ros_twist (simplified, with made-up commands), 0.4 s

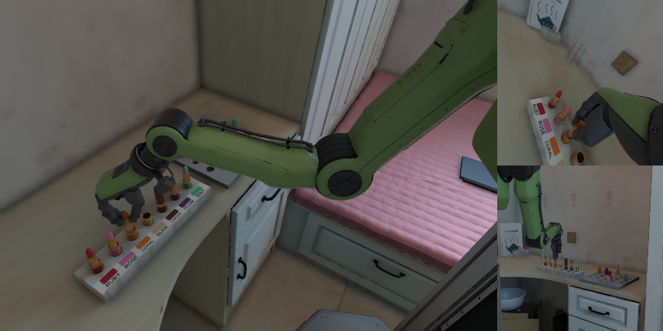R 625 -88 95, 0 0 -100, 98 18 0, 7, tips 15 36 124, 24 57 125, 6 57 125, -10 43 56. Camera 370 276 601, 5 -74 -67, -99 -12 6

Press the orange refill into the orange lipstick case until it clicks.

twist: {linear: {x: 0.000, y: -0.001, z: -0.011}, angular: {x: 0.00, y: 0.00, z: 0.00}}
gripper: {position: 0.000}
thumb: {thumb_x: 0.002, thumb_y: 0.016, thumb_z: -0.008}
index: {index_x: -0.002, index_y: -0.009, index_z: -0.003}
middle: {middle_x: 0.000, middle_y: -0.008, middle_z: -0.005}
ring: {ring_x: 0.000, ring_y: 0.000, ring_z: 0.000}
